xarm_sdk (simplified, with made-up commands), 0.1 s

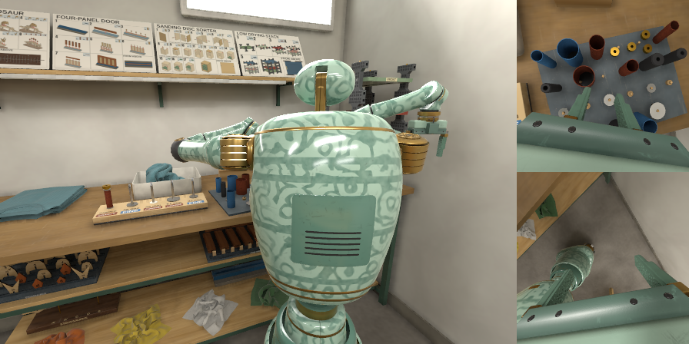R 319 -419 267, 0 0 -100, 0 -100 0, 110. L 522 249 165, 42 3 -90, 4 -100 -1, 43. Base. Camera -638 124 445, 96 7 -26, 7 -100 -1
right.set_servo_cartesian([318.9, -418.7, 266.8, 179.9, 0.0, 0.0])
right.set_gripper_position(850)
left.set_servo_cartesian([522.2, 249.2, 164.6, -179.3, -25.2, 1.9])
left.set_gripper_position(336)
base.move(0.0, 0.0, 0.0)

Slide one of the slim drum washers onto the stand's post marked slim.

right.set_servo_cartesian([318.6, -418.6, 266.8, 180.0, 0.0, 0.0])
left.set_servo_cartesian([545.0, 182.4, 159.1, -179.9, -25.0, -7.8])
base.move(-0.1, -0.2, 0.0)
